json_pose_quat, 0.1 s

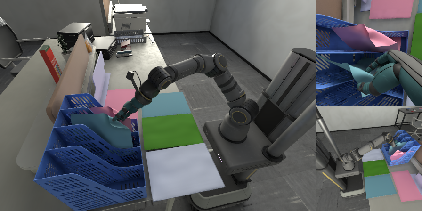R 639 29 262, 82 52 -25, 5 -48 -87, 16, tips 13 19 105, 13 60 106, 5 36 62. Camera 573 419 687, -16 -71 -69, -98 20 2
{"arm": {"position": [0.639, 0.029, 0.262], "rotation": [0.460, -0.759, 0.216, -0.408], "gripper": 0.016, "thumb": [0.013, 0.019, 0.105], "index": [0.013, 0.060, 0.106], "middle": [0.005, 0.036, 0.062]}}

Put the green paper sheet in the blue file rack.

{"arm": {"position": [0.594, 0.029, 0.271], "rotation": [0.394, -0.786, 0.237, -0.413], "gripper": 0.037, "thumb": [0.013, 0.004, 0.105], "index": [0.013, 0.074, 0.106]}}
